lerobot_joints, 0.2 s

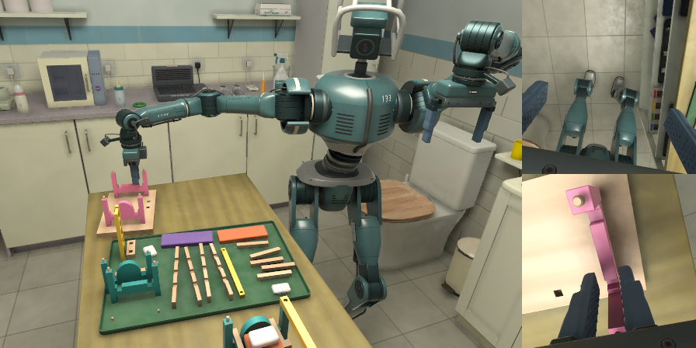R joints 103 128 -99 73 -98 89 -150, 37 -742 88, 0 0 -100, -100 -9 0, 20. L joints 135 12 -112 67 -46 99 -131, 477 62 406, 0 0 -100, 0 -100 0, 110. Torso joints 411. Base. Camera 1202 -458 691, -88 11 -45, 11 99 4
{"right_j1.pos": 102.6, "right_j2.pos": 128.0, "right_j3.pos": -98.8, "right_j4.pos": 72.8, "right_j5.pos": -97.9, "right_j6.pos": 88.8, "right_j7.pos": -149.8, "right_grip.pos": 19, "left_j1.pos": 134.6, "left_j2.pos": 12.1, "left_j3.pos": -112.1, "left_j4.pos": 66.9, "left_j5.pos": -46.4, "left_j6.pos": 98.5, "left_j7.pos": -130.5, "left_grip.pos": 100, "t1.pos": 410.8, "forward.pos": 0.0, "left.pos": 0.0, "turn_left.pos": 0.0}

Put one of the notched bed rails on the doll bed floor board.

{"right_j1.pos": 100.2, "right_j2.pos": 127.6, "right_j3.pos": -91.1, "right_j4.pos": 73.8, "right_j5.pos": -98.1, "right_j6.pos": 95.0, "right_j7.pos": -149.3, "right_grip.pos": 19, "left_j1.pos": 134.5, "left_j2.pos": 12.2, "left_j3.pos": -112.1, "left_j4.pos": 67.0, "left_j5.pos": -46.4, "left_j6.pos": 98.5, "left_j7.pos": -130.6, "left_grip.pos": 100, "t1.pos": 410.8, "forward.pos": 0.1, "left.pos": 0.0, "turn_left.pos": 0.0}
